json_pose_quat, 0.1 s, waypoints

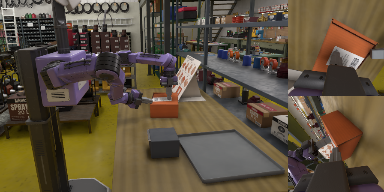R 496 -18 91, 85 44 -28, -33 3 -94, 0. L 611 25 94, -1 -10 -99, -99 -10 2, 0. Base. Camera 427 -1260 486, 3 96 -28, 100 -4 -3
{"right": {"position": [0.496, -0.018, 0.091], "rotation": [0.536, -0.645, 0.476, -0.265], "gripper": 0.000}, "left": {"position": [0.611, 0.025, 0.094], "rotation": [0.041, 0.741, -0.669, 0.032], "gripper": 0.000}, "base": [0.000, 0.000, 0.000]}

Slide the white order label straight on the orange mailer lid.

{"right": {"position": [0.497, -0.018, 0.084], "rotation": [0.531, -0.648, 0.479, -0.262]}, "left": {"position": [0.615, 0.026, 0.090], "rotation": [0.040, 0.739, -0.672, 0.032]}}
